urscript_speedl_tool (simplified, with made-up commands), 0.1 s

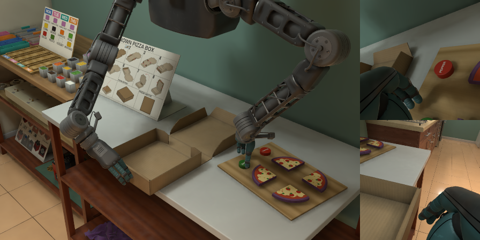R -206 874 1221, 31 90 30, 66 2 -75, 87, tips 15 -4 125, 21 97 127, 4 98 125, -12 99 121. L 240 892 1319, 1 100 0, -10 0 -99, 69, tips 15 -5 124, 21 -89 125, 4 -89 125, -12 -89 121. Base. Camera 1793, 0 49 87, 100 0 0

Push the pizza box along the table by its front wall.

right: speedl(in_tool([0.081, -0.019, 0.062, 0.00, 0.00, 0.00]), a=5)
right: rq_move(22)
right: set_thumb([0.000, 0.000, 0.000])
right: set_index([0.000, 0.000, 0.000])
right: set_middle([0.000, 0.000, 0.000])
right: set_ring([0.000, 0.000, 0.000])
left: speedl(in_tool([0.000, 0.000, 0.000, 0.00, 0.00, 0.00]), a=5)
left: rq_move(71)
left: set_thumb([0.000, 0.000, 0.000])
left: set_index([0.000, 0.000, 0.000])
left: set_middle([0.000, 0.000, 0.000])
left: set_ring([0.000, 0.000, 0.000])
set_base([0.000, 0.000, 0.00])
